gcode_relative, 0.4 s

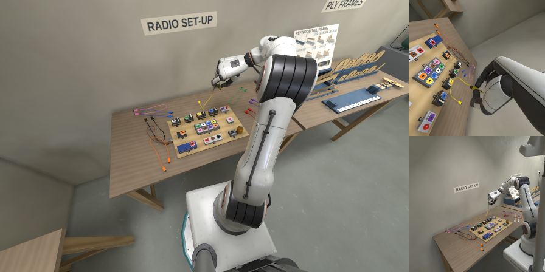R 662 -116 242, 42 21 -88, -7 98 19, 0, tips 24 52 156, 26 78 156, 9 64 89, -15 61 79, -32 59 72. Base. Camera 12 137 715, 57 -14 -81, -25 -97 0

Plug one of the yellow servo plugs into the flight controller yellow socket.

G91 G1 X-66.7 Y-45.0 Z-68.5 A-11.7 B19.1 C0.7 S0.0
